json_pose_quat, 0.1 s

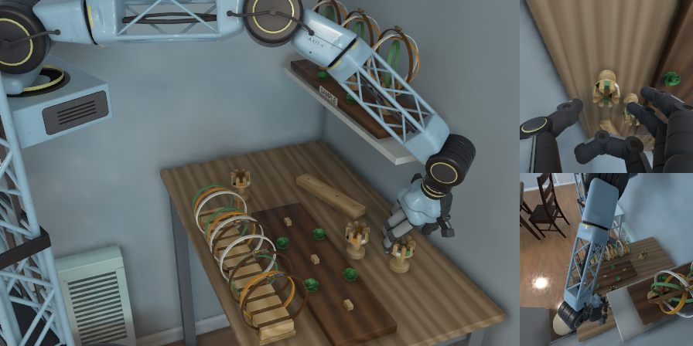R 658 -583 125, 18 33 -93, -88 47 -1, 76, tips 0 -53 176, 30 66 178, 0 46 178, -30 -25 119. Base. Camera -366 -1114 949, 60 61 -51, 71 -70 0
{"arm": {"position": [0.658, -0.583, 0.125], "rotation": [0.165, -0.507, 0.841, 0.096], "gripper": 0.076, "thumb": [0.000, -0.053, 0.176], "index": [0.030, 0.066, 0.178], "middle": [0.000, 0.046, 0.178], "ring": [-0.030, -0.025, 0.119]}, "base": [0.000, 0.000, 0.000]}

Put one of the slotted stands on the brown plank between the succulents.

{"arm": {"position": [0.659, -0.581, 0.115]}}
